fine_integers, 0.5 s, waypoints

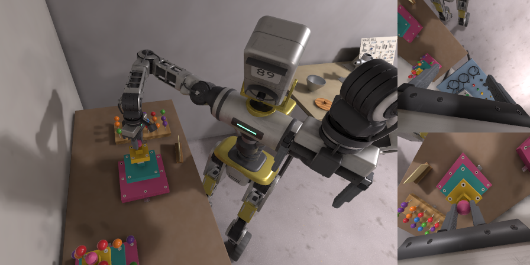R 294 -353 256, 0 0 -100, 94 35 0, 29. L 345 209 606, 0 0 -100, 0 100 0, 110. Base. Camera 676 163 962, -60 -37 -71, -60 80 9
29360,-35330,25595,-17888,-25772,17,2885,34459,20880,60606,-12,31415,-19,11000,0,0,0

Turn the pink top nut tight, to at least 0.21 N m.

29433,-35384,25711,-25427,-18379,25,38,34516,20915,60608,-13,31419,-27,11000,2,1,-1
